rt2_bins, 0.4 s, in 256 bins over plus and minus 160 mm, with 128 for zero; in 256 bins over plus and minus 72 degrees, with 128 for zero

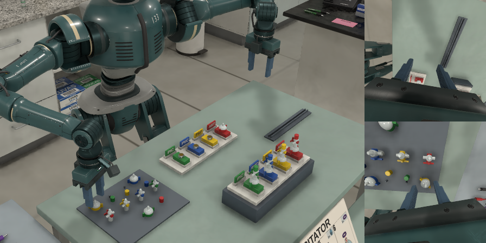R 446 -355 45, 1 0 -100, 48 -87 1, 42. L 339 344 187, 0 -1 -100, 98 19 0, 60. Base. Camera 1382 -754 946, -67 50 -55, 59 81 1

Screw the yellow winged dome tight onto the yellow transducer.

0 128 128 112 129 128 128 190 128 128 128 128 128 128 115 128 128 128
